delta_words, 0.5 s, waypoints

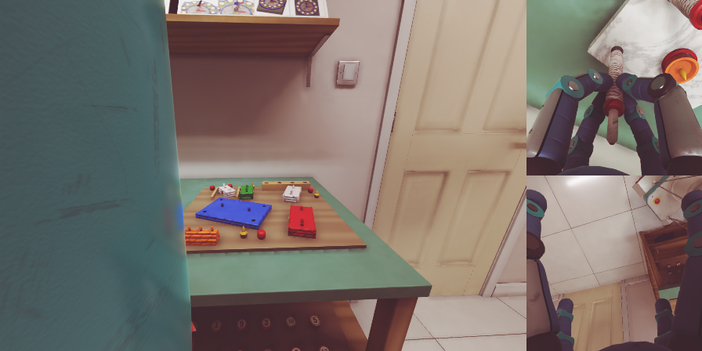R 368 -209 -329, 0 100 0, -51 0 86, 126, tips 0 -73 123, 72 0 123, 0 72 123, -72 0 123. L -474 144 565, -4 99 11, -6 11 -99, 8, tips 0 12 123, 11 0 123, 0 -10 123, -11 0 123. Base. Head 60 16. Camera 1037, 0 28 96, 100 0 0

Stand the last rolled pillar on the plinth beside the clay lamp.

R right 0 tipaway 0 L left 1 down 6 away 1 tipnear 1 tipright 1 close 8t500490495i485501492m502516491r512501493 B500500501 E496500
